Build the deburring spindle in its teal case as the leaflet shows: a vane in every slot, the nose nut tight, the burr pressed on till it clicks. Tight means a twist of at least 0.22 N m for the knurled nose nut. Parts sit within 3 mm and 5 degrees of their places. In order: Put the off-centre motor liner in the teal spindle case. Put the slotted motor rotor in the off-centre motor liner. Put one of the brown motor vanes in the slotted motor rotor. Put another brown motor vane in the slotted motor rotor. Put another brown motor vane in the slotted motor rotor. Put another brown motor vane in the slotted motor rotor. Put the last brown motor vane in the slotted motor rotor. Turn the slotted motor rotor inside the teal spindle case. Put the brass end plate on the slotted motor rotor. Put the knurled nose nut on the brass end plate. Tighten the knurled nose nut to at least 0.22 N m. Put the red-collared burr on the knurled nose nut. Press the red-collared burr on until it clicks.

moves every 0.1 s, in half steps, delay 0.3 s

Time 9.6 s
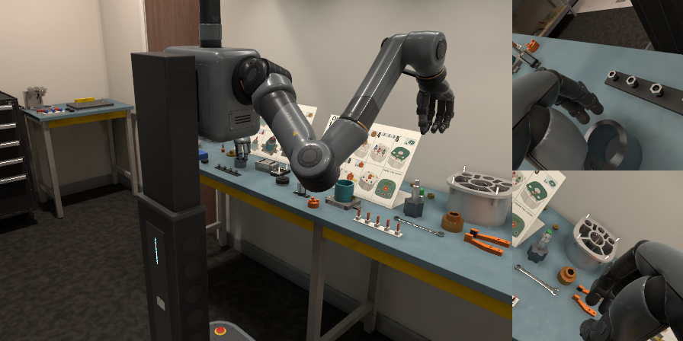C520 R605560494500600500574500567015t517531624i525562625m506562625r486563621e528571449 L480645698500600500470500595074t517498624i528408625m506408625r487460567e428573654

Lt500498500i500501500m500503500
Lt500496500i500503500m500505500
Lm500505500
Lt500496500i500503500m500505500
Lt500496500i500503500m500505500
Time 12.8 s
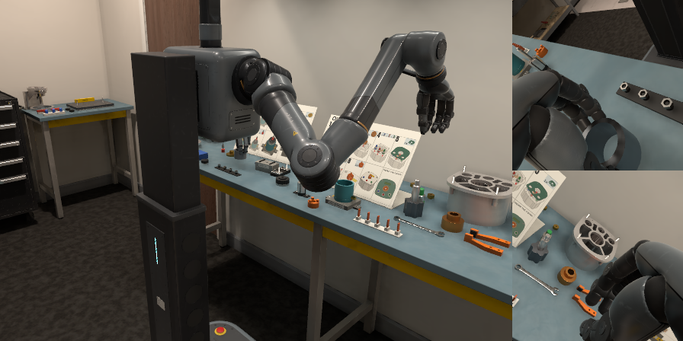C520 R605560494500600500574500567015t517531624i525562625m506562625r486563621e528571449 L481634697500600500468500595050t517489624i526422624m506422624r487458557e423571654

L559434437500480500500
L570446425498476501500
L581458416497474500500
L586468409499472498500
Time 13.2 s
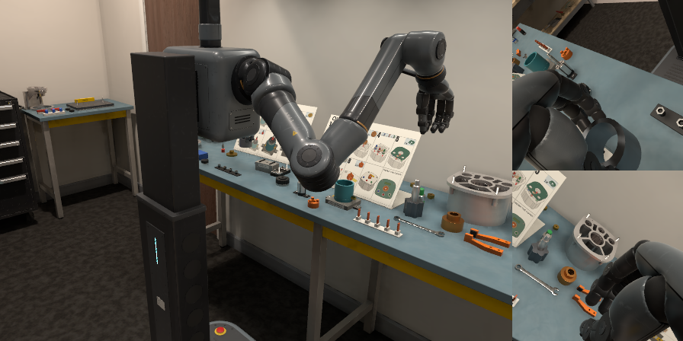C520 R605560494500600500574500567015t517531624i525562625m506562625r486563621e528571449 L488617689500600501457499590050t517489624i526422624m506423624r487458557e416568655

L588480405500470500500
L590486404500468500500
L591492403500466497500
L591496403500466497500
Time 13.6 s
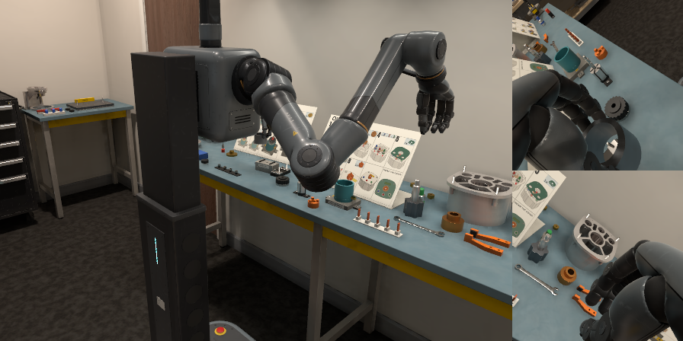C520 R605560494500600500574500567015t517531624i525562625m506562625r486563621e528571449 L506609671499600500440499580050t517489624i526422624m506423624r487458557e416571653

L591498403500466500500
L592498404502466499500
L592498404502466499500
L592498404500466497500
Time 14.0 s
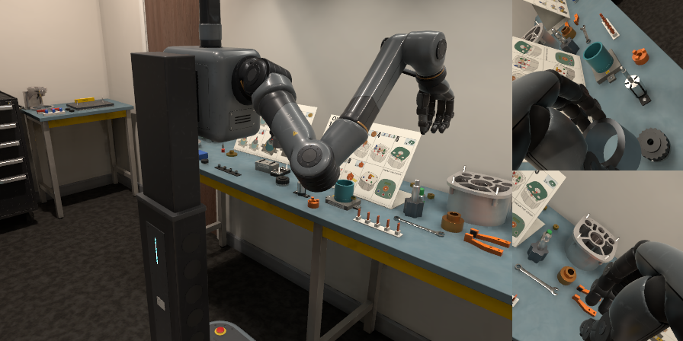C520 R605560494500600500574500567015t517531624i525562625m506562625r486563621e528571449 L526608651499600500422499563050t517489624i526422624m506423624r487458557e423576650

L592496404500468497500
L591498403502470499500
L591498403502472499500
L594498403502472499500
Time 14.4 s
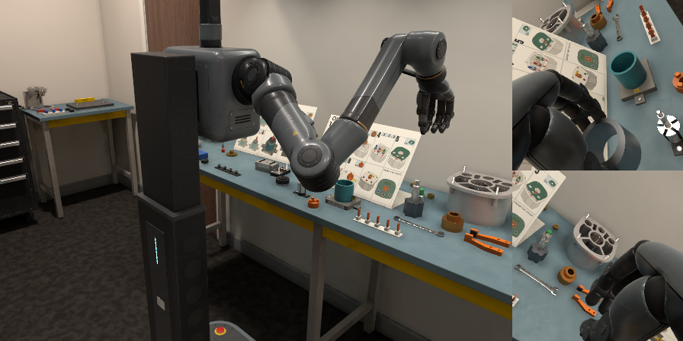C520 R605560494500600500574500567015t517531624i525562625m506562625r486563621e528571449 L545608630499600499409499542050t517489624i526422624m506423624r487458557e437582647

L592498404502474499500
L591502406503478497500
L577514417503484497500e578480463
L560528434502488499500e562464491
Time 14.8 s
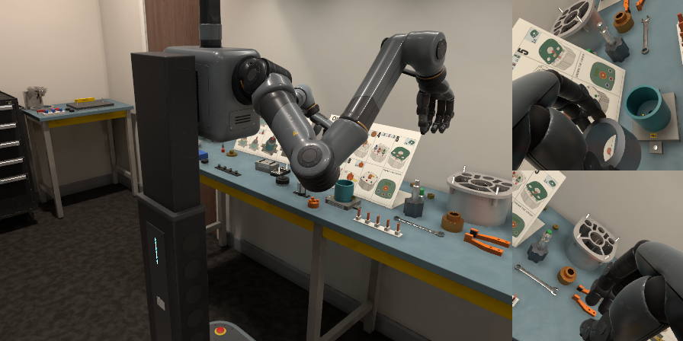C520 R605560494500600500574500567015t517531624i525562625m506562625r486563621e528571449 L565608610498600499402499521050t517489624i526422624m506423624r487458557e456585638

L533536465502492499500e535466508
L512534490e511476514
L501520504e502488512
hold
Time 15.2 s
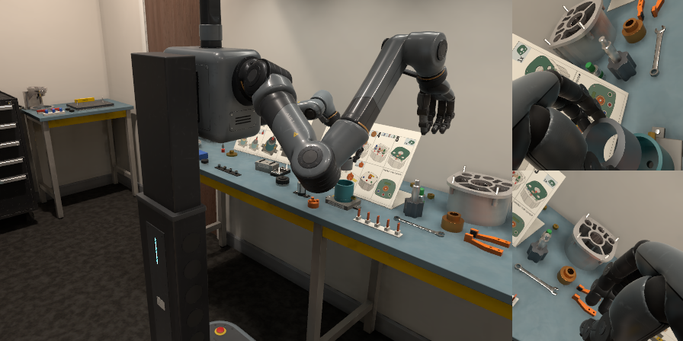C520 R606560493500600500574500567015t517531624i525562625m506562625r486563621e528571449 L581613593499600500401499510050t517489624i526422624m506423624r487458557e473581630

hold
hold
L500510500497504505500
L500524500495506509500
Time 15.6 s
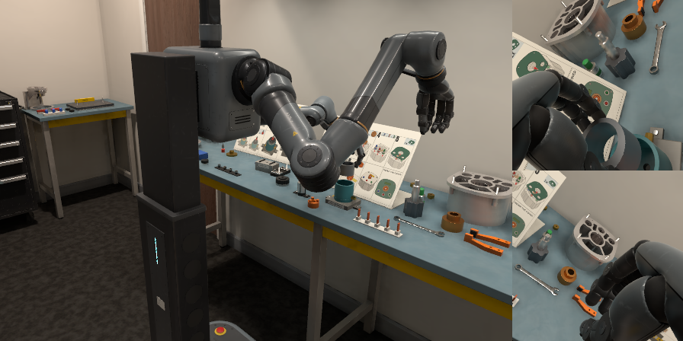C520 R605560494500600500574500567015t517531624i525562625m506562625r486563621e528571449 L581616594499600500400499510050t517489624i526422624m506423624r487458557e475578632

L500528500493506511500
L502524499493506511500
L500512500495504507500
hold
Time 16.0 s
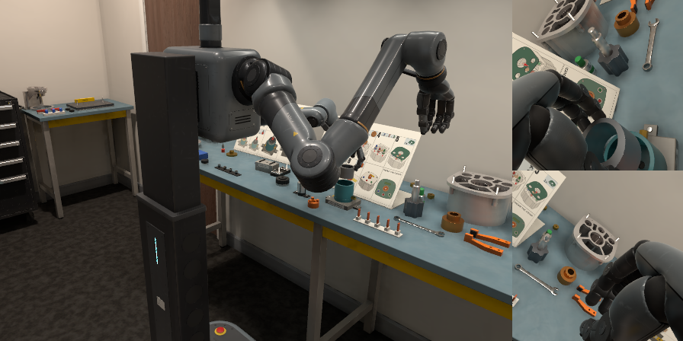C520 R605560494500600500574500567015t517531624i525562625m506562625r486563621e528571449 L581620593495600497401495512050t517489624i526422624m506423624r487458557e476578632

L497498500
hold
hold
hold
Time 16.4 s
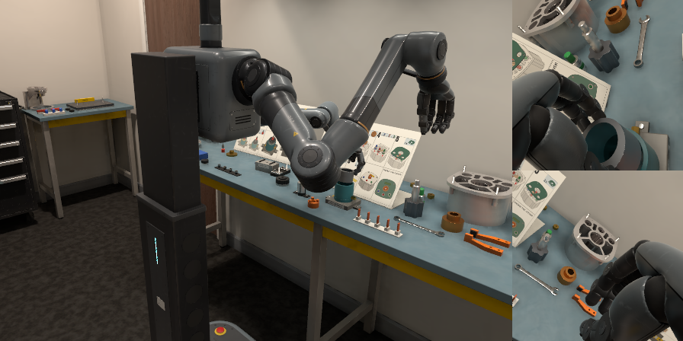C520 R605560494500600500574500567015t517531624i525562625m506562625r486563621e528571449 L581623593491599495401492515050t517489624i526422624m506423624r487458557e477578631

L500500500
L500504500500502500500
L497508500
L498508501
L501506502
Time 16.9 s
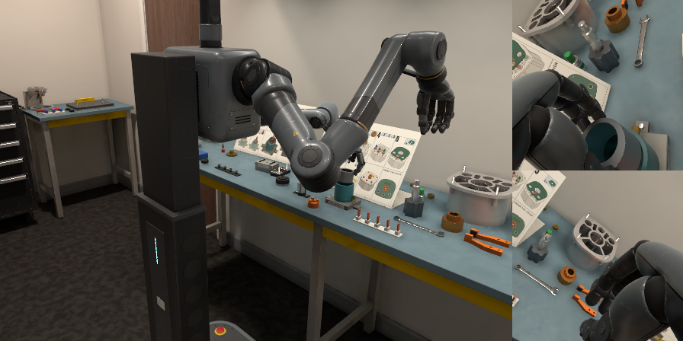C520 R605560494500600500574500567015t517531624i525562625m506562625r486563621e528571449 L581623593491599495401492515050t517489624i526422624m506423624r487458557e477578631

L503504500
L503502500
L501502502
L501500502500500497500
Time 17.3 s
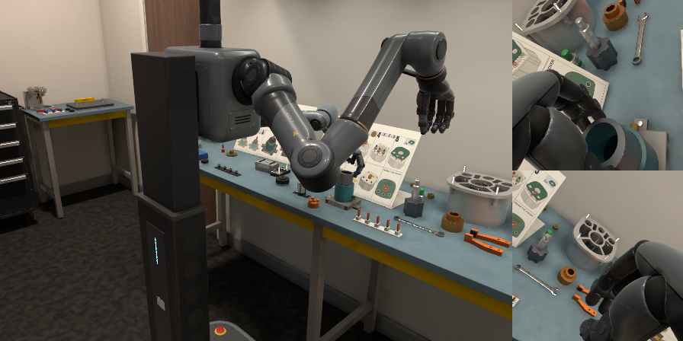C520 R605560494500600500574500567015t517531624i525562625m506562625r486563621e528571449 L581625593491599495402492516050t517489624i526422624m506423624r487458557e477578630

L500500500503500495500
L496500498505500491500t502465492m500516496r500499499
L495500497507500489500
L495502497507500489500
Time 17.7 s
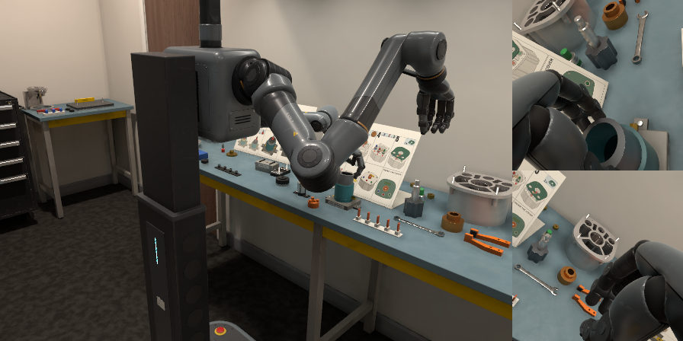C520 R605560494500600500574500567015t517531624i525562625m506562625r486563621e528571449 L582626594491599495402492516050t517489624i526422624m506423624r487458557e477579630

L496504498
L499506498
L499510498
L498514501
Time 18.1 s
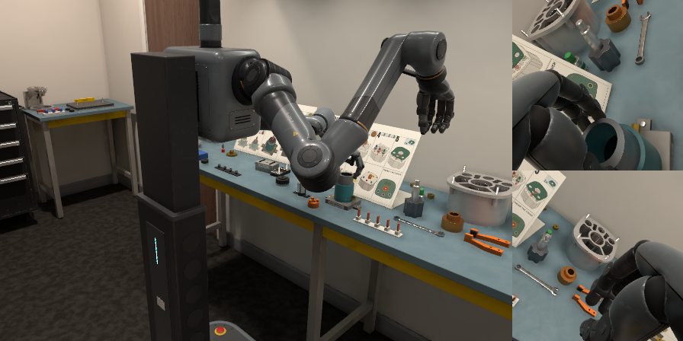C520 R605560494500600500574500567015t517531624i525562625m506562625r486563621e528571449 L581627593498600499401498516050t516488624i526422624m506422625r486457556e474581630

L500518503500500500500
L501498502
L500498503
hold
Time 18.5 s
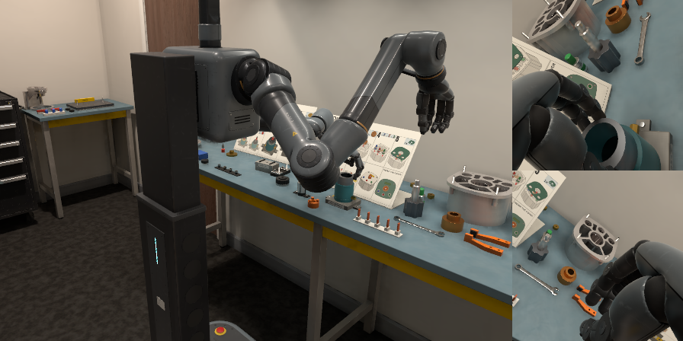C520 R605560493500600500574500567015t517531624i525562625m506562625r486563621e528571449 L581628592499600500401499516050t516488624i526422625m506422625r486457556e474581630

hold
hold
hold
L500496503
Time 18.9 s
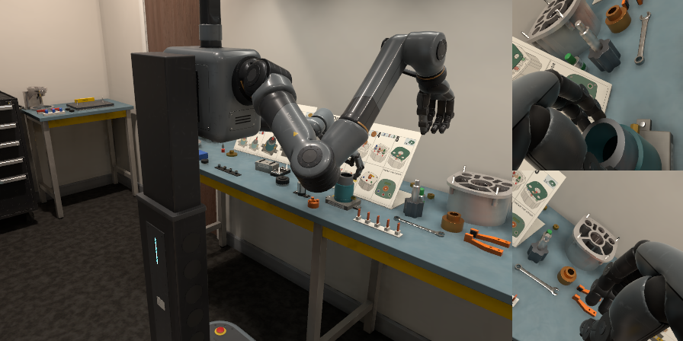C520 R605560494500600500574500567015t517531624i525562625m506562625r486563621e528571449 L581627593499600500401499516050t516489624i526422625m506422625r486457556e474581630

L500494503t505465492m500517495
L498494501
hold
hold
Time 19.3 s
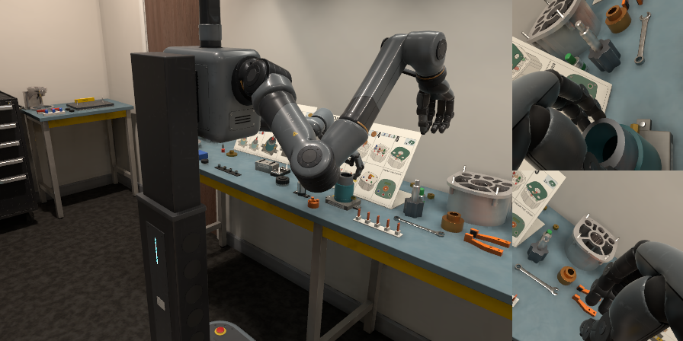C520 R605560494500600500574500567015t517531624i525562625m506562625r486563621e528571449 L581627593499600500401499516050t516488624i526422625m506422625r486457556e474581630

hold
hold
L500496500
hold
L500494500
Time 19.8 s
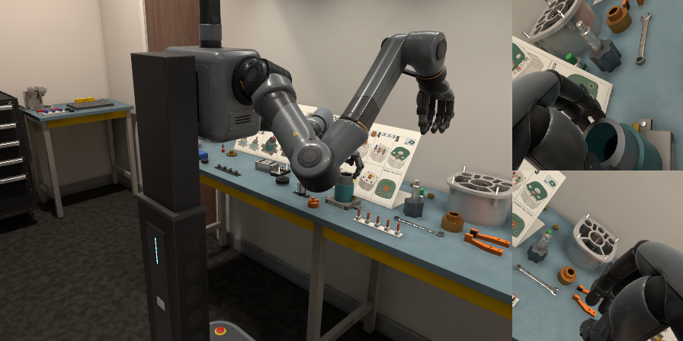C520 R605560494500600500574500567015t517531624i525562625m506562625r486563621e528571449 L581627593499600500401499516050t517489624i526422625m506422625r486457556e473581631

hold
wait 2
L499498498500496500500
L498498501499490498500
L497500503500490497500
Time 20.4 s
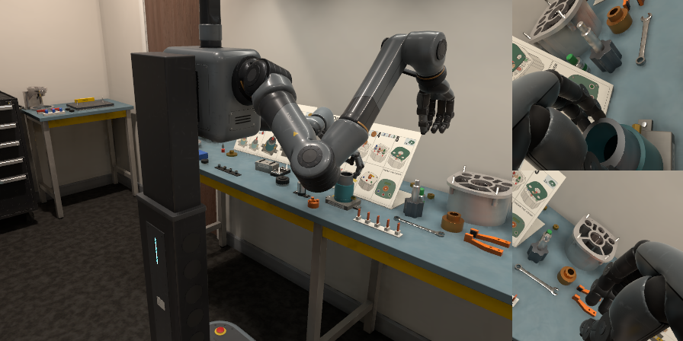C520 R605560494500600500574500567015t517531624i525562625m506562625r486563621e528571449 L581627593499600500401499516050t517489624i526422625m506422625r486457556e473581631

L498504501502494499500
L499508498
L500510500
L498514501
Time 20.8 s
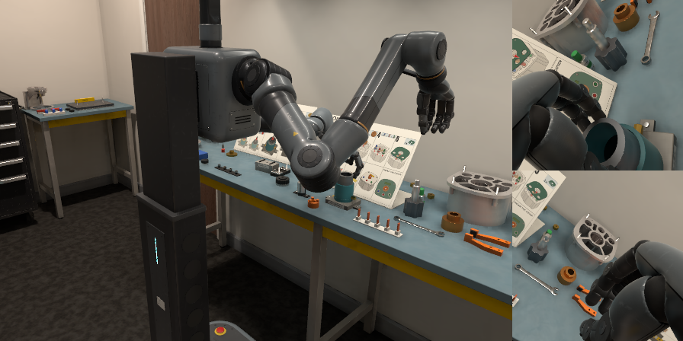C520 R605560494500600500574500567015t517531624i525562625m506562625r486563621e528571449 L581627593500600500401500510050t517489624i526422625m506422625r486457556e473582630

L498516504
L501498502
L501498504
L500500503
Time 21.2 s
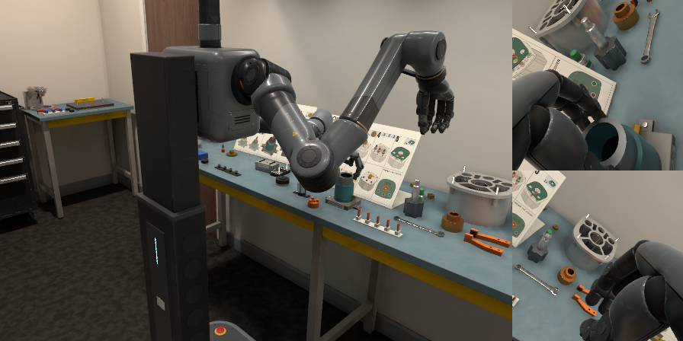C520 R605560493500600500574500567015t517531624i525562625m506562625r486563621e528571449 L581628593500600500401500510050t518488624i526422625m506423624r486457556e473583629

hold
hold
hold
hold
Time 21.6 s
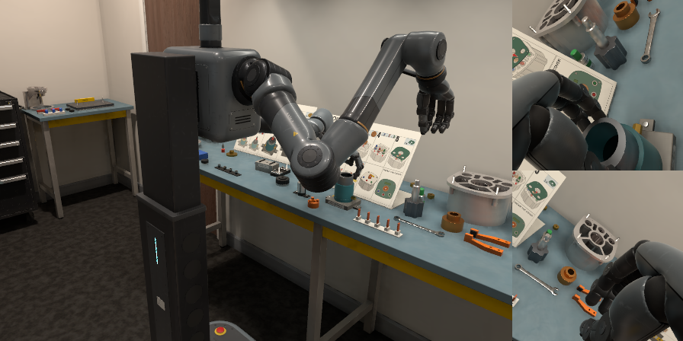C520 R605560494500600500574500567015t517531624i525562625m506562625r486563621e528571449 L581627593500600500400500510050t518488624i526422625m506423624r486457556e473582629

L498496504t502466492
L497494503
L498494501
hold
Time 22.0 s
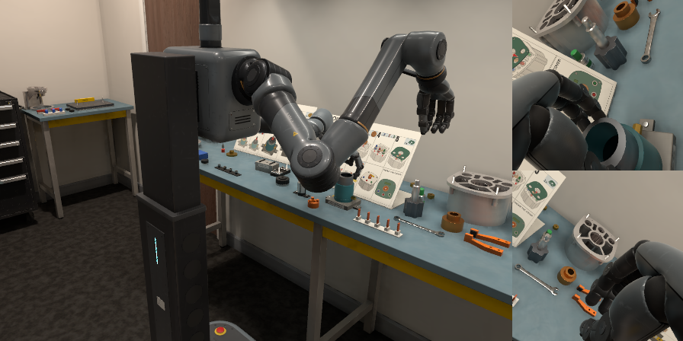C520 R605560494500600500574500567015t517531624i525562625m506562625r486563621e528571449 L581627593500600500400500510050t518488624i526422625m506423624r486457556e473583629

hold
L500496500500502500500
L500496500500514500500
L498496501498524501500
L498500501498518501500
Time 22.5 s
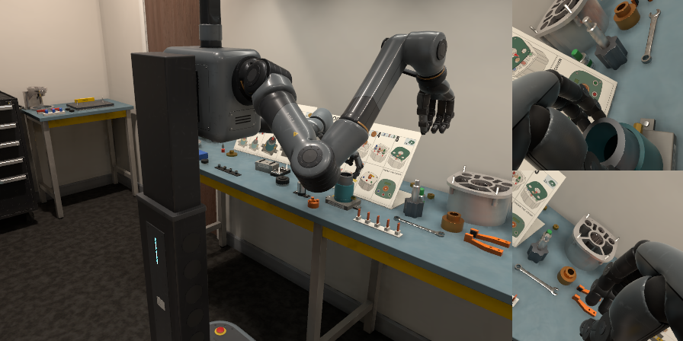C520 R605560494500600500574500567015t517531624i525562625m506562625r486563621e528571449 L581627593500600500400500510050t517488624i526422625m506423625r486457556e472583630

L498506501
L497510500
L497514500
L498518501
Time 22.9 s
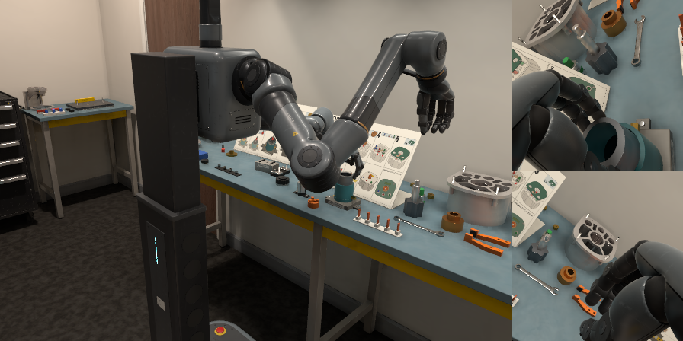C520 R605560494500600500574500567015t517531624i525562625m506562625r486563621e528571449 L581627593499600499402499521050t517488624i526422625m506423625r486457556e473581631

L501498502500500500500
L499498506
L500500503
hold
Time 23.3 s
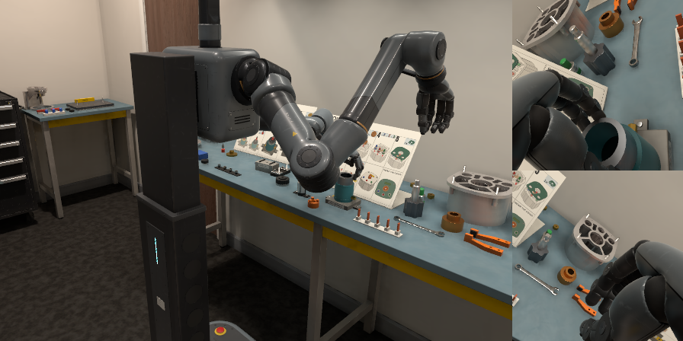C520 R605560493500600500574500567015t517531624i525562625m506562625r486563621e528571449 L581628593500600500402500522050t517488623i526422625m506423624r486457556e473581631

hold
hold
L498496501
L497494503
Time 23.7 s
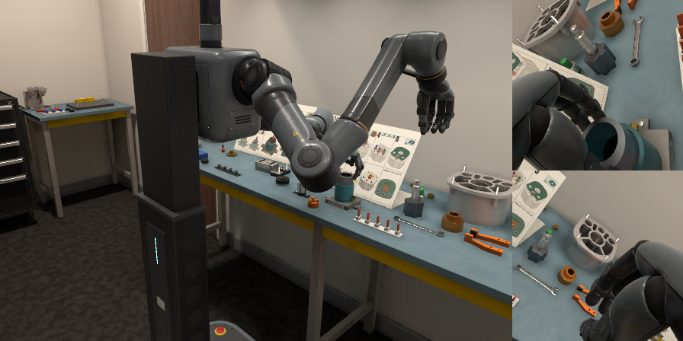C520 R605560494500600500574500567015t517531624i525562625m506562625r486563621e528571449 L581627593500600500402500522050t517488623i526422625m506423624r486457556e473581631

L498494501
L498494501
hold
hold
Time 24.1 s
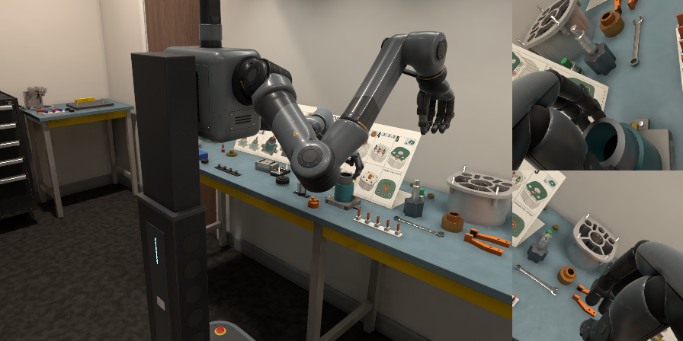C520 R606560494500600500574500567015t517531624i525562625m506562625r486563621e528571449 L581627593500600500402500522050t517488623i526422625m506422625r486457556e473581631

L498496501500498500500
L498496501500490500500
L499496498501480502500
L499496498501476502500
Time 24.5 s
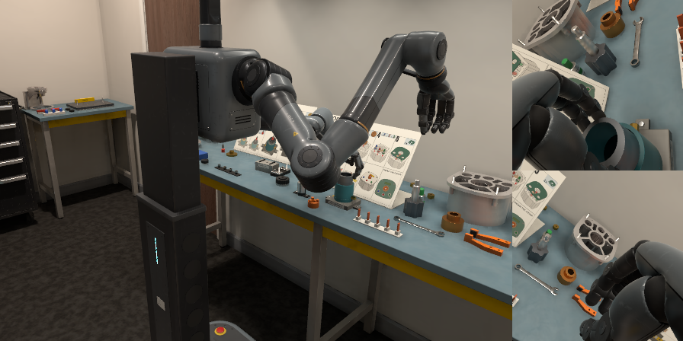C520 R605560494500600500574500567015t517531624i525562625m506562625r486563621e528571449 L581627593500600499402500522050t517488623i526422625m506422625r486457556e473581632

L497498500502476499500
L498502501502486499500
L499508498
L500510500
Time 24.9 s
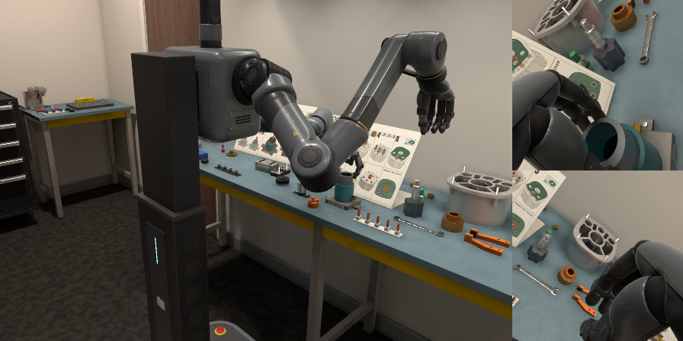C520 R605560494500600500574500567015t517531624i525562625m506562625r486563621e528571449 L581627593499600499400499510050t517488623i526422625m506422625r486457556e473583629

L498512501
L498516504
L498520504
L501498504t501466492i499517497
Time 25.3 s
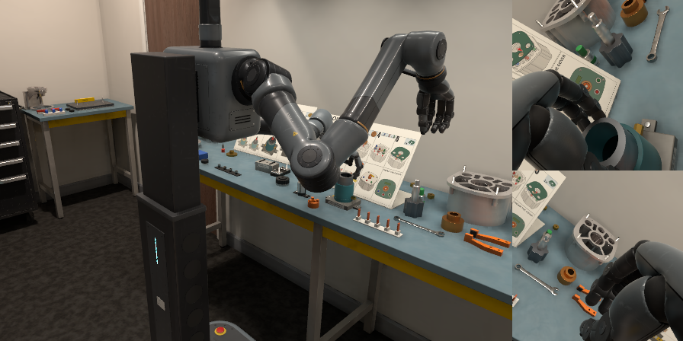C520 R605560494500600500574500567015t517531624i525562625m506562625r486563621e528571449 L581628593500600500400500504050t517488623i526422625m506423624r486457556e472584628

L499496506
hold
hold
hold
